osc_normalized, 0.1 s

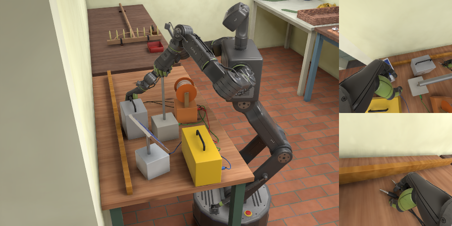R 640 -147 835, 16 34 -93, 90 -44 0, 12, tips 15 28 124, 15 66 126, 7 44 74, -10 40 66, -22 39 59. L 401 245 1245, -5 -42 -91, -85 -45 26, 16, tips 15 -25 124, 15 -69 125, 7 -43 74, -10 -41 66, -21 -39 59. Base. Camera 330 1621 1891, 3 -85 -53, -100 -2 -3

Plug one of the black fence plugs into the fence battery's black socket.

[0.000, 0.000, 0.000, 0.000, 0.000, 0.000, 0.92, 0.000, 0.000, 0.000, 0.000, 0.000, 0.000, 0.000, 0.000, 0.000, 0.000, 0.000, 0.000, 0.000, 0.000, 0.000, 0.000, 0.000, 0.000, 0.000, 0.000, 0.000, 0.66, 0.000, 0.000, 0.000, 0.000, 0.000, 0.000, 0.000, 0.000, 0.000, 0.000, 0.000, 0.000, 0.000, 0.000, 0.000, 0.000, 0.000, 0.000]
